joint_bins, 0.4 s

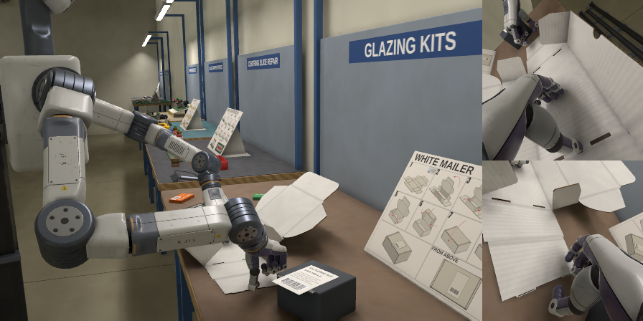R joints -19 44 20 97 78 -60 -51, 410 -455 13, 7 4 -100, 84 54 8, 27, tips 16 18 107, 16 76 108, 6 43 74, -10 40 66, -21 39 60. L joints 66 10 -99 77 95 -42 -44, 452 -118 16, 1 -1 -100, 20 98 -1, 84, tips 16 4 124, 21 -97 125, 4 -93 124, -12 -96 122, -27 -92 108. Torso joints 806. Base. Camera -102 -1285 480, 48 86 -18, 87 -49 -3

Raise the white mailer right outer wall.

130 127 126 125 128 129 126 72 128 128 128 128 128 128 128 128 128 128 128 128 128 128 128 128 128 128 127 128 128 128 211 127 126 128 128 130 128 127 126 129 128 128 128 128 128 128 128 128 128 128
